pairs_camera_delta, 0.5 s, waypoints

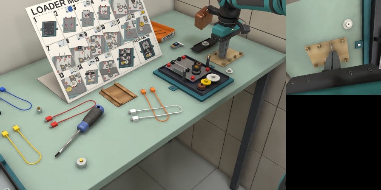R 295 -153 1174, 1 80 60, -74 41 -53, 1. Base. Camera 1460, 0 -80 -61

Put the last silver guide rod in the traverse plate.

position x=-21 y=-23 z=-33 grip=-1 | base forward=+0 left=+0 turn_left=+0.0
